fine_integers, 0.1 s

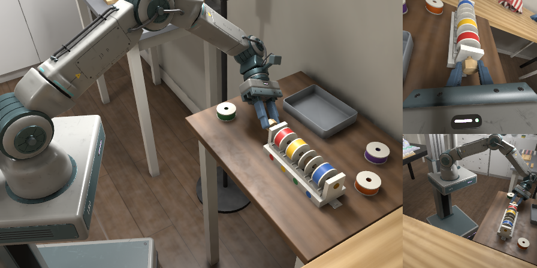R 628 144 838, 17 -87 -47, -81 -40 44, 30. Camera 439 -684 1591, 0 73 -68, 100 -5 -4
62761,14447,83806,19558,-8907,7494,3016

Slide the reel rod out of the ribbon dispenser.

62584,14822,83728,18449,-5741,4081,2031
